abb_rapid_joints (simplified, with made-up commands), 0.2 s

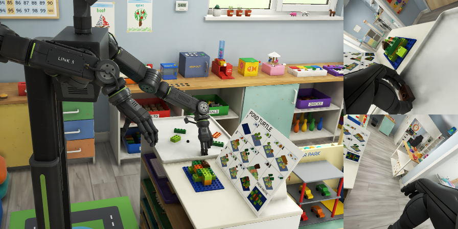R joints 56 139 -60 144 83 -44 46, 278 -442 421, -1 0 -100, 92 -39 -1, 81, tips 13 -10 103, 18 89 104, 3 90 105, -11 90 102, -24 88 86. L joints 46 17 -39 24 85 -62 -110, 571 206 24, 14 1 -99, -6 100 0, 31, tips 13 -17 105, 20 -61 105, 5 -61 105, -9 -34 55, -18 -33 50. Torso joints 837. Base. Camera 311 -1398 910, 5 92 -40, 100 -4 5
T_ROB_R: MoveAbsJ [55.6,139.2,-60.4,144.1,82.6,-43.7,46.3], v10, fine, tool0;
T_ROB_R: g_MoveTo 80.6;
T_ROB_R: Set_thumb [12.6,-10.4,103.3];
T_ROB_R: Set_index [17.7,89.0,104.3];
T_ROB_R: Set_middle [3.3,89.6,105.3];
T_ROB_R: Set_ring [-10.5,89.9,102.2];
T_ROB_R: Set_little [-23.6,87.9,85.7];
T_ROB_L: MoveAbsJ [45.6,16.5,-39.2,24.0,84.9,-61.9,-110.1], v10, fine, tool0;
T_ROB_L: g_MoveTo 31.0;
T_ROB_L: Set_thumb [12.9,-17.3,104.7];
T_ROB_L: Set_index [19.8,-60.9,105.3];
T_ROB_L: Set_middle [5.1,-61.0,105.3];
T_ROB_L: Set_ring [-8.8,-34.1,55.3];
T_ROB_L: Set_little [-18.3,-33.2,50.3];
Set_torso [837.4];
Set_base [0.0,0.0,0.0];

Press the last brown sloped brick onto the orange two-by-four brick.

T_ROB_R: Set_thumb [12.5,-10.3,103.3];
T_ROB_L: g_MoveTo 19.3;
T_ROB_L: Set_thumb [12.9,-19.3,104.7];
T_ROB_L: Set_index [19.8,-56.9,105.3];
T_ROB_L: Set_middle [5.1,-57.0,105.3];
T_ROB_L: Set_ring [-7.8,-34.1,55.3];
T_ROB_L: Set_little [-17.3,-33.1,50.3];
Set_base [0.0,-0.1,0.0];
